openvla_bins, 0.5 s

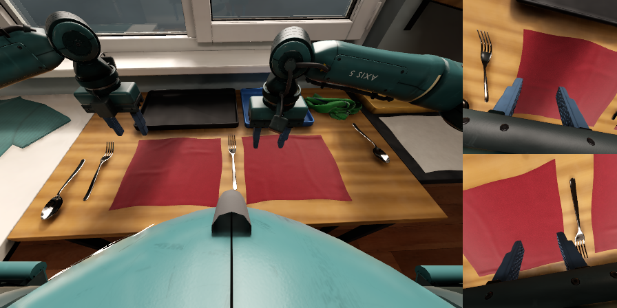R 94 -29 437, 0 62 78, -100 2 -1, 53. L -259 -62 447, 0 62 78, 100 -2 1, 54. Base. Head 0 52. Camera 432, 0 -62 -78

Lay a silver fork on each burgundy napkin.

81 133 149 129 127 125 71 68 158 133 129 124 122 82 128 128 128 128 128
